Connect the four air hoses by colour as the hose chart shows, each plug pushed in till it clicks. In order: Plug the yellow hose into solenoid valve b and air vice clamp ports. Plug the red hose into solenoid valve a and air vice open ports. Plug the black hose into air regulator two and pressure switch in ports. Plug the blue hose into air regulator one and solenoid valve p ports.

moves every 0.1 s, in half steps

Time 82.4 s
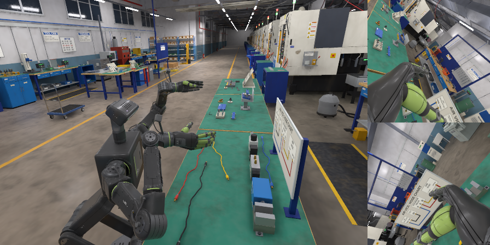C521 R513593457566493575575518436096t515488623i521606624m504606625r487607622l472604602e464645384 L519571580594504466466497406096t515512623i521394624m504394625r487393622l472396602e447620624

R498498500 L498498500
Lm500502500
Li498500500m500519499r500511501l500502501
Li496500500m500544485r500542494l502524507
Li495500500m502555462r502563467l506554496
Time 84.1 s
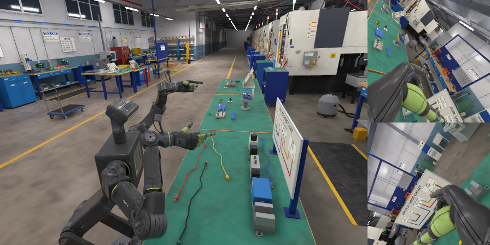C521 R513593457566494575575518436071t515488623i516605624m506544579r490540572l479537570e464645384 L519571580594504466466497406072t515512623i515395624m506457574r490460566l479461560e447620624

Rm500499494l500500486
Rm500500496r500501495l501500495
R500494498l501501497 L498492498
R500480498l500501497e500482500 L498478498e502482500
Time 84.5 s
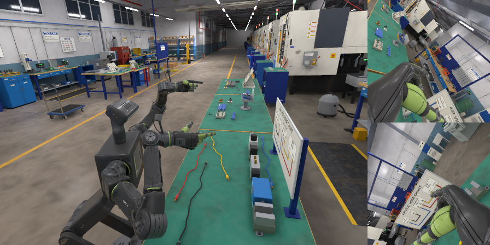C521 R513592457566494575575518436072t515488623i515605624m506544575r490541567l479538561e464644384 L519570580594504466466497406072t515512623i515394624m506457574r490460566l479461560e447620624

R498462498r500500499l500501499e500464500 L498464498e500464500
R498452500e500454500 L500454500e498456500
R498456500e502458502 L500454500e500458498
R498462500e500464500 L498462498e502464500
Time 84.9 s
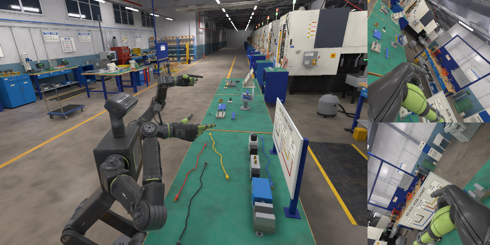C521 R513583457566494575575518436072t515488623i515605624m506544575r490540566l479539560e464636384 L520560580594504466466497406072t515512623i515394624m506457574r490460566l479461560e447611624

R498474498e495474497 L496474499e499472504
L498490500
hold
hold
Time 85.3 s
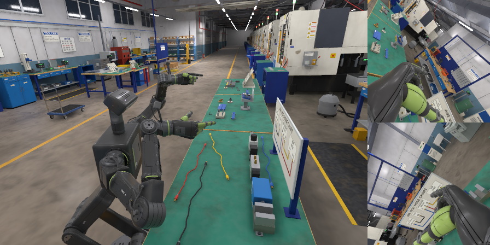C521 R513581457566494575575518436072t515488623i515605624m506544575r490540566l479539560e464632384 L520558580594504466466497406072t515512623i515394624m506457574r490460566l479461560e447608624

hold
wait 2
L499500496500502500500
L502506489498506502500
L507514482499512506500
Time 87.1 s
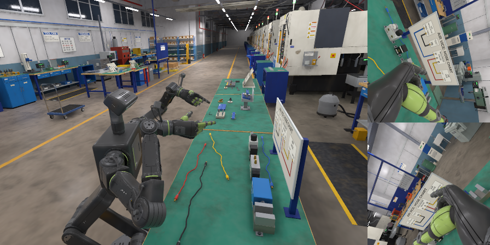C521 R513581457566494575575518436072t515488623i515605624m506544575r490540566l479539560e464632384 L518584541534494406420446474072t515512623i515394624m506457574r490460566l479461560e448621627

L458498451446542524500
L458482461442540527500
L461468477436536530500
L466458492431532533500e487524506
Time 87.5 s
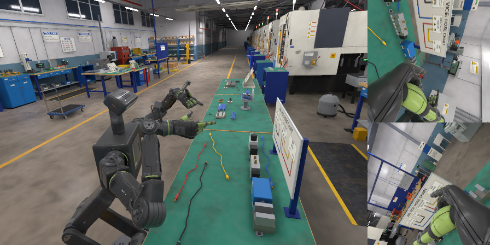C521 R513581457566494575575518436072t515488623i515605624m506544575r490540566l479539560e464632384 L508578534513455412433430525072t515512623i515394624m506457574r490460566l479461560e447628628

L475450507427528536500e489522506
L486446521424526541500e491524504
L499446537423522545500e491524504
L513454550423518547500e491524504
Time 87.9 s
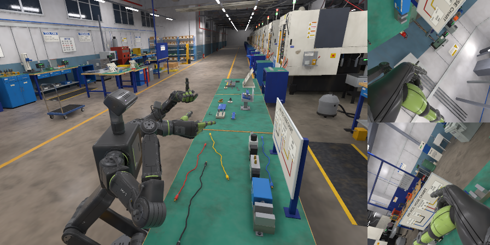C521 R513581457566494575575518436072t515488623i515605624m506544575r490540566l479539560e464632384 L507565542522418447464443573072t515512623i515394624m506457574r490460566l479461560e445632629

L525466560422514551500e489524504
L539480568423512557500e492522501
L548496574425510559500
L557518575430506560500
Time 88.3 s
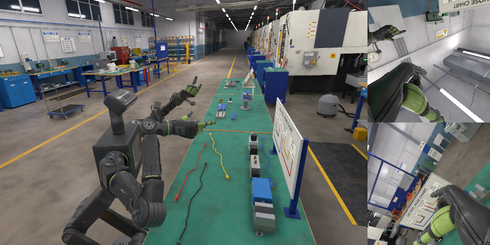C521 R513581457566494575575518436072t515488623i515605624m506544575r490540566l479539560e464632384 L519562559557418494487483598072t515512623i515394624m506457574r490460566l479461560e442637630

L560538570432504561500e490518502
L559558564435502565500e490518502
L555578557439500568500e488514502
L548590548443500567500e488514502
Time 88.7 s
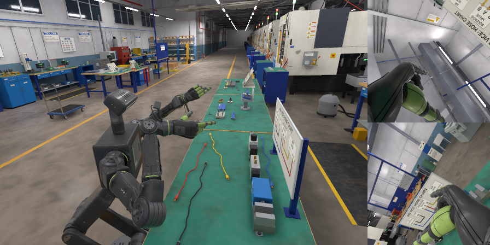C521 R513581457566494575575518436072t515488623i515605624m506544575r490540566l479539560e464632384 L532576573586454521487521597072t515512623i515394624m506457574r490460566l479461560e439640631

L538602540447498567500e488514502
L526610532453498566500e486512503
L514612522459496565500e485508505
L503612516465496563500e488506502
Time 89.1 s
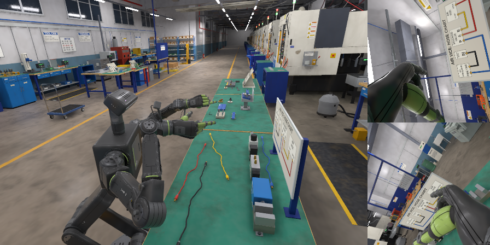C521 R513581457566494575575518436072t515488623i515605624m506544575r490540566l479539560e464632384 L539606581594518529466544583072t515512623i515394624m506457574r490460566l479461560e436642631

L492612512473496562500e488506502
L481610510480494559500e488504502
L474600511488496555500e488502502
L468594512493498552500e486502503
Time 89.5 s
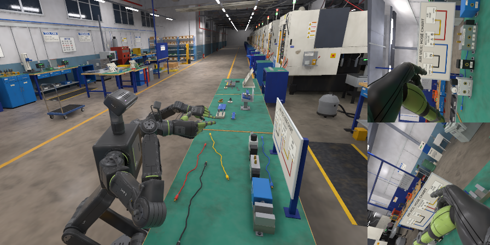C521 R513581457566494575575518436072t515488623i515605624m506544575r490540566l479539560e464632384 L534632584576560527445535576072t515512623i515394624m506457574r490460566l479461560e433643632

L462584513499498549500e490500502
L460574514504500544500e487498505
L460564516507504539500e490500502
L462554513506506533500e490500502
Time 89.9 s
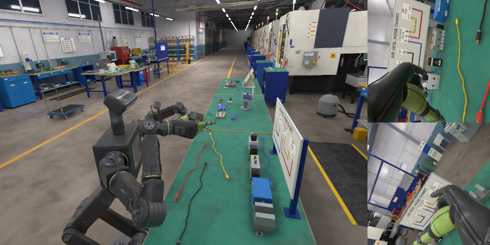C521 R513581457566494575575518436072t515488623i515605624m506544575r490540566l479539560e464632384 L525647587556578528438516577072t515512623i515394624m506457574r490460566l479461560e430643633

L465544511505506528500e490498502
L469532510506504523500e496498501
L475522507505504517500e496498501
L482514503502504512500
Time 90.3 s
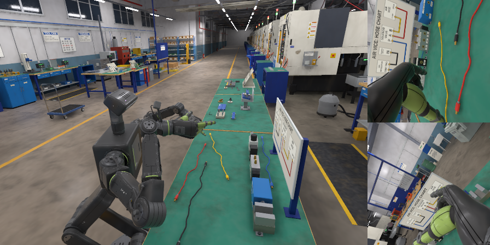C521 R513581457566494575575518436072t515488623i515605624m506544575r490540566l479539560e464632384 L518656589542586530440501580072t515512623i515394624m506457574r490460566l479461560e428642633

L490506502501502506500
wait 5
L498496498
hold
L498496498
hold
hold
hold
R498500502500498500500
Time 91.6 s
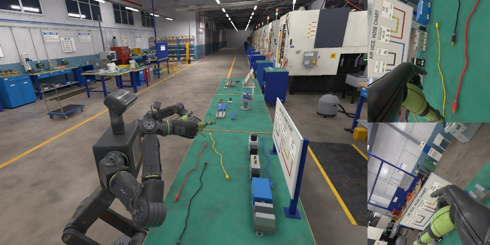C521 R513581457566494575575518436072t515488623i515605624m506544575r490540566l479539560e464632384 L517657589540587530440500580072t515512623i515394624m506457574r490460566l479461560e427642633

R499502508500494502500
R499504516501490506500e500496498
R498508525503486508500e500496500
R496510531504482509500
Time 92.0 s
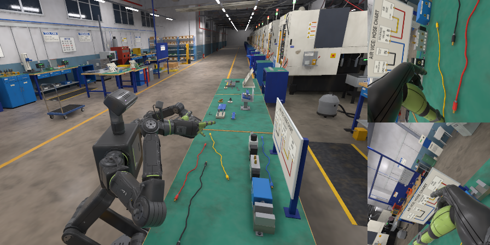C521 R513582461560495580578521442072t515488623i515606624m506544575r490540566l479539560e464632384 L517657589540587530440500580072t515512623i515394624m506457574r490460566l479461560e427642633

R493512538504476511500e502502500
R490512545506472513500e500498498
R487512549509468517500e502498500
R482510554514464520500e505498503
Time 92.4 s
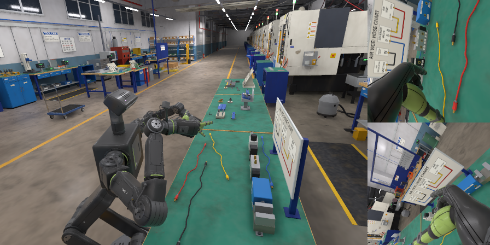C521 R510585472543496590586533460072t515488623i515606624m506544575r490540566l479539560e465632385 L517657589540587530440500580072t515512623i515394624m506457574r490460566l479461560e427642633

R476508557516460521500e502496502
R472504556519458525500e504498501
R467496553524458528500e505496503
R462486550530458531500e507498503
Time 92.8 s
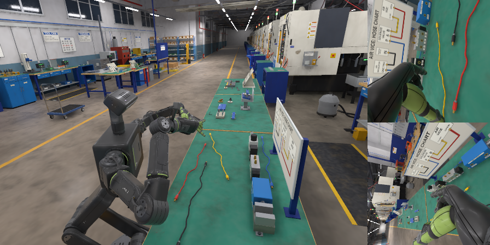C521 R504586485515487598585553494072t515488623i515606624m506544575r490540566l479539560e466631386 L517657589540587530440500580072t515512623i515394624m506457574r490460566l479461560e427641633

R462478546535458534500e507498503
R466468537539458537500e507498505
R473454527544460541500e505496505 Le502498500
R481444516547462544500e505496507
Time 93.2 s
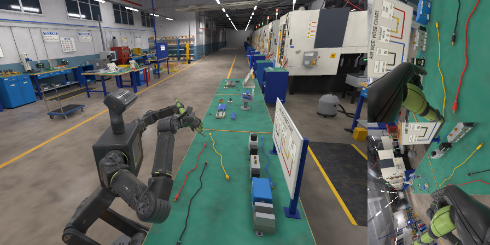C521 R496578494493459591562570536072t515488623i515606624m506544575r490540566l479539560e467630387 L517657589540587530440500580072t515512623i515394624m506457574r490460566l479461560e427641634

R493434505552466547500e506496509 Le506510497
R511430494555472553500e505496505
R533430482557478556500e508498509
R553430470558484560500e507500507
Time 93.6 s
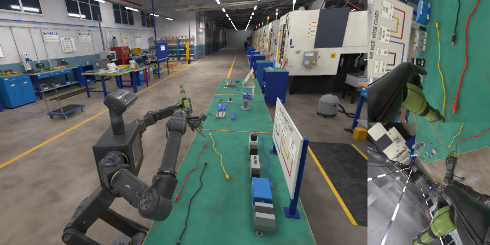C521 R498561492499424565522563574072t515488623i515606624m506544575r490540566l479539560e469629388 L517657589541587529440501580072t515512623i515394624m506457574r490460566l479461560e428642633

R572442460558488562500e508498509
R591456453559494564500e505498505
R608474445556500569500
R619496441554504571500
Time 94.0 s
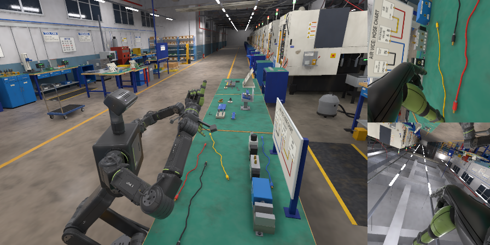C521 R520551481539413529494528596072t515488623i515606624m506544575r490540566l479539560e471628390 L517657589540587530440500580072t515512623i515394624m506457574r490460566l479461560e427642633

R623518441550508572500e508496509
R625542440546512575500e505492507
R620564443543516576500e507494507 Le502502500
R608582445538518574500e508494509
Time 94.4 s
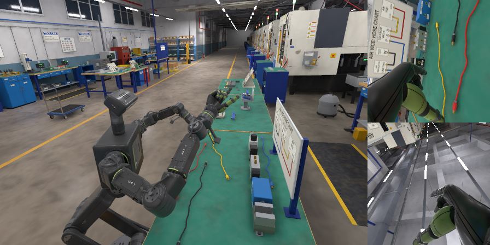C521 R547559468578438499495493600072t515488623i515606624m506544575r490540566l479539560e472627392 L517657589540587530440500580072t515512623i515394624m506457574r490460566l479461560e428643633

R594600450534518573500e503494504
R579614455530518574500e505494505 Le502500500
R561618458526518573500e508494509
R542618466521516569500
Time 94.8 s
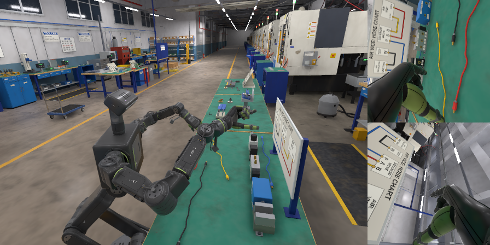C521 R568584457597492478519472594072t515488623i515606624m506544575r490540566l479539560e473626393 L517657589540587530440500580072t515512623i515394624m506457574r490460566l479461560e427642633

R525620471518516566500
R510612476516514562500
R498604480513512559500
R487594484510510553500e505492507
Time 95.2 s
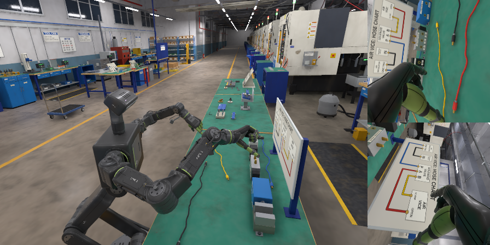C521 R573615450583546469545477586072t515488623i515606624m506544575r490540566l479539560e474626394 L517657589540587530440500580072t515512623i515394624m506457574r490460566l479461560e427642633

R479584488507510550500e500490502
R475572488506508546500e503494504
R474560493507506539500e503494504
R473552495505506536500
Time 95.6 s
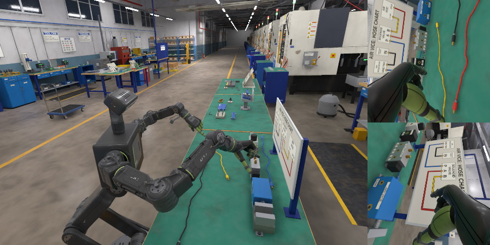C521 R567633448560573468556490582072t515488623i515606624m506544575r490540566l479539560e475624395 L517657589540587530440500580072t515512623i515394624m506457574r490460566l479461560e427642633

R475538497504504530500
R479528498504502522500
R483520497503502516500
R487510496500502510500
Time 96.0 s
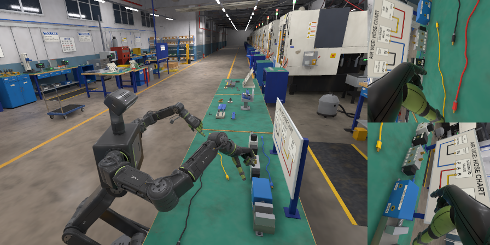C521 R562641448545583469559499581072t515488623i515606624m506544575r490540566l479539560e475625395 L517657589540587530440500580072t515512623i515394624m506457574r490460566l479461560e427642633

R494504499501502506500
R498500498500500502500
R498498498
hold
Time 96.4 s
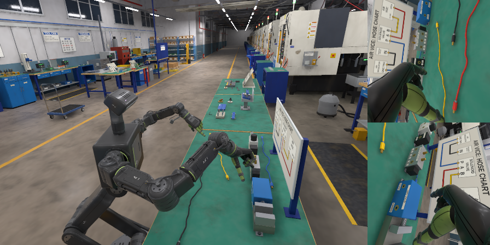C521 R562642448543585468559500581072t515488623i515606624m506544575r490540566l479539560e476624396 L517657589540587530440500580072t515512623i515394624m506457574r490460566l479461560e427642633

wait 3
R496496499
hold
R497496496
hold
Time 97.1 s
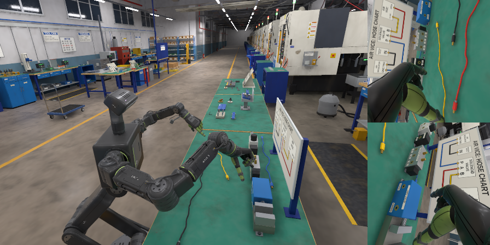C521 R561641448543585468559500581072t515488623i515606624m506544575r490540566l479539560e475624395 L517657589540587530440500580072t515512623i515394624m506457574r490460566l479461560e427642633

hold
R498500498500502500500t500504501i500496501 L498498498500496500500t500496501i500504501
R498502500500506500500t500512501i500489501 L498496498500490500500t500488501i500511501
R498504500500508500500t500512501i500487501 L500496498500484500500t500488501i500513501
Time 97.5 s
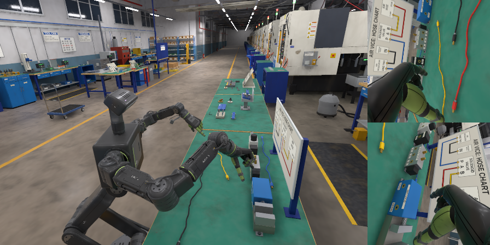C521 R561642448542585467561500579064t515493624i515600625m506544575r490540566l479539560e476624396 L517657589539587531438500578064t515507624i515400625m506457574r490460566l479461560e428642633

R498506500500512500500t500511499i500487495 L500496498500476500500t500489499i500513495
R498508500502514500500t500510493i500487487 L499496496500470502500t500490493i500513487
R498510500502516498500t500512486i500487483 L499496496502466502500t500488486i500513483
R498512500500518498500t501511484i501490488e505494507 L499496496502466500500t501489484i501510488
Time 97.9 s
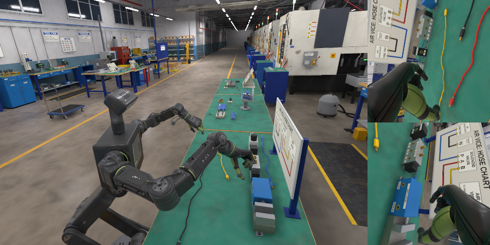C521 R561643448539585465567500574041t515507621i516582616m506544575r490540566l479539560e476625396 L517656589532587537424500565041t515493621i516418616m506457574r490460566l479461560e434646631

R498510500500518500500t501512489i501490495 L499494496500466500500t501488489i501510495
R498508500500518500500t501512494i501491499 L500494498500464500500t501488494i501509499
R498510502500518500500t501510498i501495500 L502496498500464500500t501490498i501505500
R500512502500518500500t500502499i500497500 L501496496500466500500t500498499i500503500
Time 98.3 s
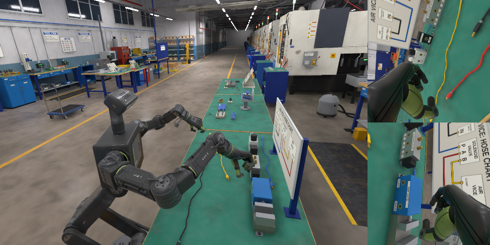C521 R561647448533585459578500562018t517523606i517569608m506544574r490540566l479539560e478624398 L517656589519587545408500540018t517477606i517431608m506457574r490460566l479461560e444650627

R500512500500518500500t500499500i500498500 L502496498502466500500t500501500i500502500
R498512500500518500500t500499500 L500496498502464500500t500501500e545498477
R498510502500516500500t500502500 L500496498500464500500t500498500e541488480
R498510500500516500500t500504499i501495498m500500499r500500499l500500499 L500494498500464500500t500496499i501505498m500500499r500500499l500500499e538482483
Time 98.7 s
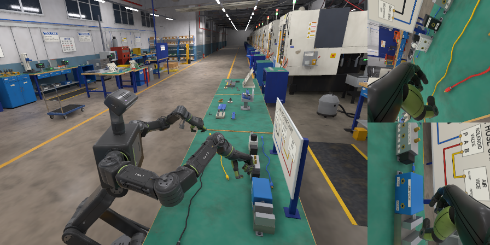C521 R561650449527585455586500552017t517524606i517568608m506544574r490540566l479539560e480625401 L517655589506587549401500514017t517476606i517432608m506457574r490460566l479461560e453650623

R498510500500518500500t500502500i500499500m501500500r500499500 L501494496500466500500t500498500i500501500m501500500r500499500e536478483
R498510502500518500500t501504499i501496499m500500499r500500499 L501494496500466500500t501496499i501504499m500500499r500500499l500500499e527452493
R498510500498518500500t500500501i499502501m500500501r500500501 L502496498500466502500t500500501i499498501m500500501r500500501l500500501e518426501
R498508500500516500500l500500501 L500496500500470500500l500500501e509420502
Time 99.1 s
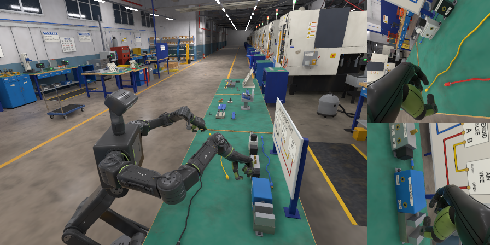C521 R561652449521585452591500541012t517527606i518565607m506543574r490540566l479539559e482625404 L518655589494587550401499490012t517473606i518435607m506457573r490460566l479461559e459640621

R498504500500512498500 L500496500500474500500e508436501
R498506500500508500500i500501500e503502508 L498498500500482500500i500499500e508456497
R498504500500506500500r500500499 L498498498500488500500r500500499e504472497
hold
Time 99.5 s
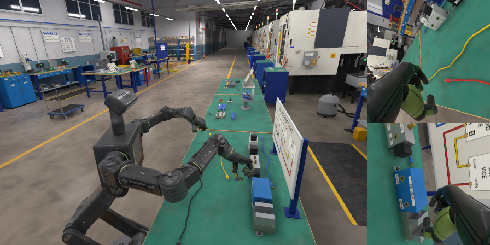C521 R561654449517585450595500532014t517526607i517567608m506543575r490540567l479539560e483625406 L518654589485587548404499472014t517474607i517433608m506457574r490460567l479461560e460629621

hold
hold
B500502499
B500508497
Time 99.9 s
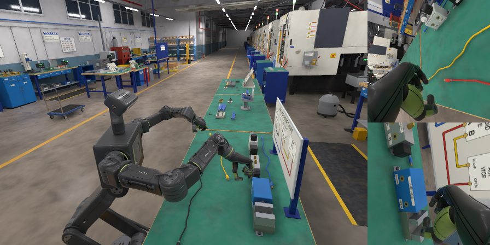C521 R561654449517585450595500532014t517526607i517567608m506543575r490540566l479539560e483625407 L518654589485587548404499471014t517474607i517433608m506457574r490460566l479461560e460628621

B499517493
B498527490
B498535487
L498500509 B499542484
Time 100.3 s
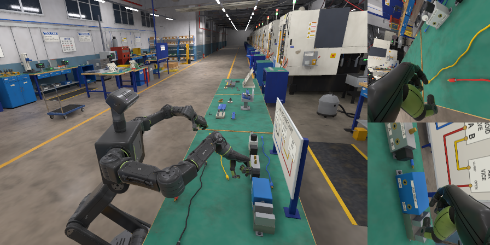C521 R559654455516585450596500529014t517526607i517567608m506543575r490540566l479539560e480625415 L519654596486586548403499474014t517474607i517433608m506457574r490460566l479461560e463628630

B499549481
B498555479
B498558477
B498561476
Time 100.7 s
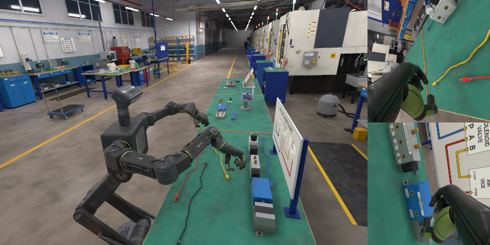C521 R555654469512585449597500523014t517526607i517567608m506543575r490540566l479539560e474625434 L525654612489587549402499480014t517474607i517433608m506457574r490460566l479461560e471628650

B498562476
B498563476
B498562477
B498559477
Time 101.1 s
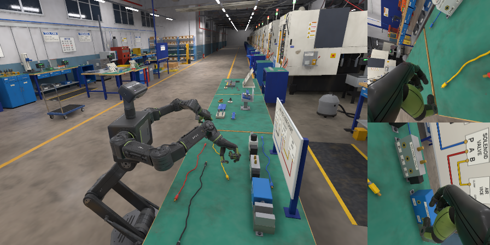C521 R552654486508585448599500516014t517526607i517567608m506543575r490540566l479539560e468625457 L533654631493587549401499488014t517474607i517433608m506457574r490460566l479461560e481628672

B498555478
B498550481
B498543484
B498536486
